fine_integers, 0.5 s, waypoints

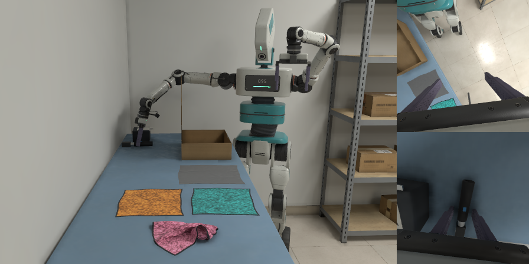R 318 -732 20, 14 -17 -98, 92 37 7, 53. L 476 172 415, 0 0 -100, 0 100 0, 128. Base. Camera 2255 191 611, -94 -26 -24, -27 96 0
31832,-73234,2001,16447,24209,-912,5312,47557,17236,41507,2,31392,2,12800,0,0,0

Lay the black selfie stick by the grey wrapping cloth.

31831,-73235,1996,16446,24205,-908,3953,47558,17227,41504,4,31393,6,12800,0,-3,5
